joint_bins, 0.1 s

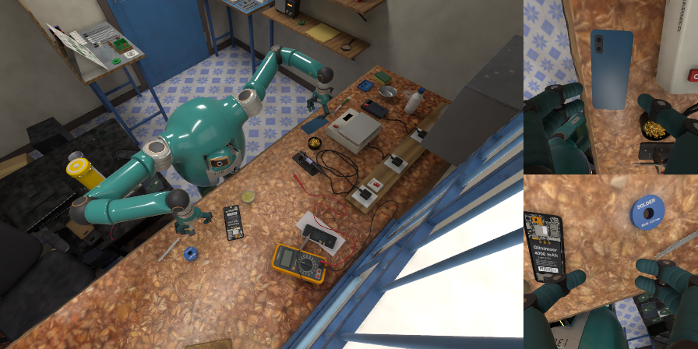R joints 99 90 -67 128 -69 92 -12, 345 -266 110, 0 0 -100, -28 -96 0, 56, tips 0 -38 136, 12 36 136, -12 36 137. L joints 112 141 -97 119 -77 95 -2, 198 554 88, -1 0 -100, 100 -3 -1, 64, tips 0 41 140, 12 -40 141, -12 -40 141. Torso joints 470. Base. Camera 803 -259 1054, -43 31 -85, 62 78 -4

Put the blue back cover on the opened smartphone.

126 136 130 128 129 129 116 115 128 128 128 128 128 128 128 128 128 128 128 128 128 128 128 128 131 128 128 128 128 128 128 128 128 128 128 128 128 128
